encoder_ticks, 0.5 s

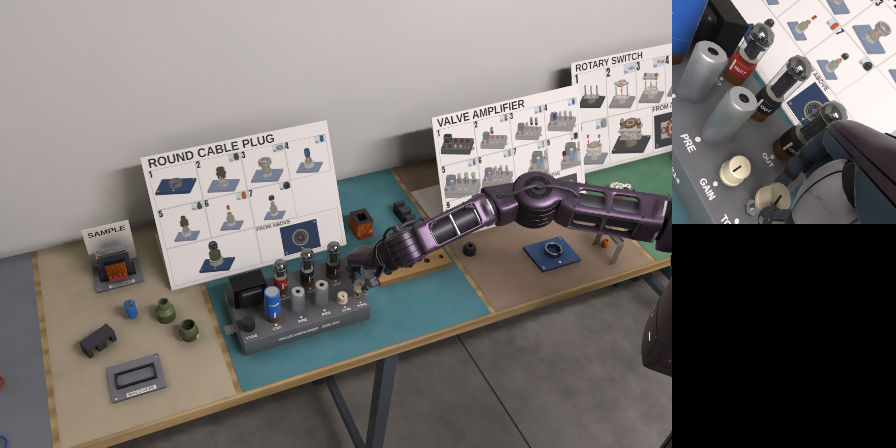R joints 89 -1 -108 48 63 -68 83, 664 15 89, 0 0 -100, 92 -40 0, 9, tips 13 25 104, 13 55 105, 5 37 56, -8 35 50, -18 34 45. Torso joints 681. Base. Camera 360 913 1162, 27 -67 -69, -91 -41 4
3059,2033,820,2592,2769,1277,2997,9,13,25,104,13,55,105,5,37,56,-8,35,50,-18,34,45,681,0,0,2048

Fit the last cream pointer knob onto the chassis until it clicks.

3034,1991,844,2514,2742,1235,3020,0,14,29,103,14,50,104,5,37,55,-8,35,50,-17,34,45,681,0,0,2048
